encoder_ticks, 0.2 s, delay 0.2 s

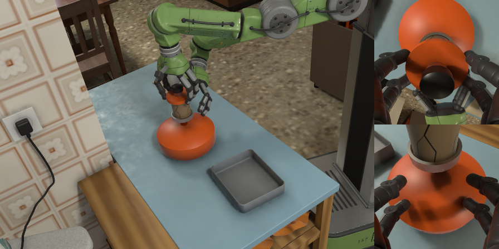R joints -5 2 29 57 70 -68 40, 620 17 100, 45 71 -54, 84 -54 -1, 75, tips 18 -45 147, 18 45 147, -18 45 147, -18 -46 146. L joints -13 40 28 35 133 130 -76, 651 67 202, 0 0 -100, 75 -67 0, 65, tips 19 41 146, 18 -40 147, -18 -41 146, -18 41 147. Torso joints 812. Base. Camera 762 1087 900, -9 -78 -62, -96 23 -14
1990,2070,2379,2699,2848,1273,2504,75,18,-45,147,18,45,147,-18,45,147,-18,-46,146,1904,2500,2370,2451,3567,3523,1186,65,19,41,146,18,-40,147,-18,-41,146,-18,41,147,812,0,0,2048

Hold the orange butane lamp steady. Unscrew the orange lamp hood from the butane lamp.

1986,2068,2375,2700,2842,1287,2497,75,18,-46,147,18,46,147,-18,45,147,-18,-45,147,1903,2523,2293,2530,3535,3566,1766,51,19,30,145,18,-25,144,-18,-25,144,-18,24,144,811,0,0,2048
